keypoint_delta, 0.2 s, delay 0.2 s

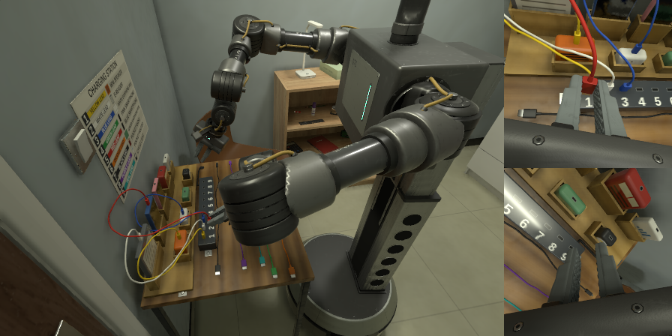R -204 528 716, -51 86 7, -80 -50 32, 18. L -139 585 481, -79 61 4, 5 0 100, 15. Base. Camera 728, -3 63 77, 100 4 0

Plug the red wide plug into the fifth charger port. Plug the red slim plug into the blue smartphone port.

R526511577544507553535516535 L497536599496497480499497509 B500500500
